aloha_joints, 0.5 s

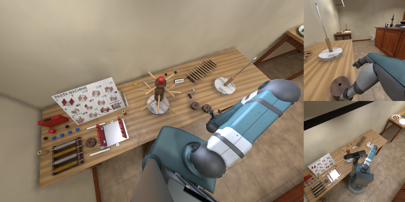R joints 21 62 136 -74 59, 476 -120 929, 64 31 -71, 44 -90 0, 86, tips 15 -5 125, 23 94 128, 7 98 125. Torso joints 807. Base. Camera -5 200 1737, 38 19 -90, 45 -89 0
[0.365, 1.087, 2.376, -1.291, 1.031, 0.89, 0.015, -0.005, 0.125, 0.023, 0.094, 0.128, 0.007, 0.098, 0.125, 0.807, 0.000, 0.000, 0.000]

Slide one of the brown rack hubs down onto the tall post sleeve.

[0.377, 1.218, 2.370, -1.415, 1.032, 0.90, 0.015, -0.004, 0.125, 0.024, 0.099, 0.125, 0.007, 0.098, 0.125, 0.807, 0.000, 0.000, 0.000]
